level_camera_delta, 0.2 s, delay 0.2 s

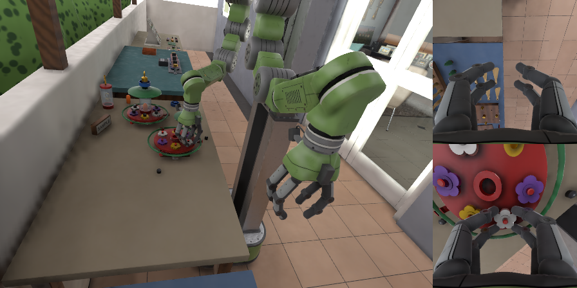R -47 546 845, -1 100 0, 68 0 73, 21, tips 19 -18 147, 18 19 146, -18 19 146, -18 -18 146. L 201 342 331, 0 100 0, 99 0 15, 36, tips 18 26 146, 18 -26 146, -18 -26 146, -18 26 146. Base. Camera 611, 7 54 84, 99 -13 0

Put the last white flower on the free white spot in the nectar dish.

R500477500500500500521t500489500i500510500m500510500r500490500 L500500500500500500501t500500500i500500500m500500500r500500500 B500500500
